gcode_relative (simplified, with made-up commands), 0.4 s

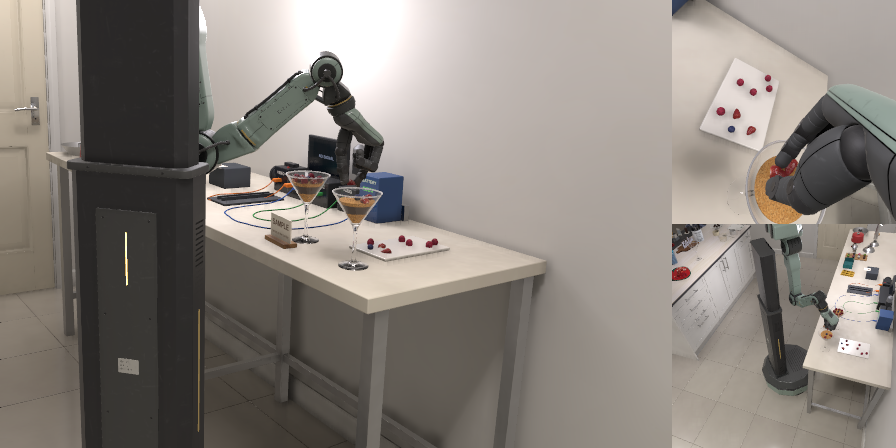R 182 -386 208, -9 12 -99, 57 -81 -15, 4, tips 19 40 149, 21 72 150, 8 53 88, -13 48 78. Base. Camera -1435 -651 478, 96 18 -23, 19 -98 5

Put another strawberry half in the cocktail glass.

G91 G1 X0.6 Y-0.6 Z-18.8 A-0.1 B-0.4 C0.0 S1.4
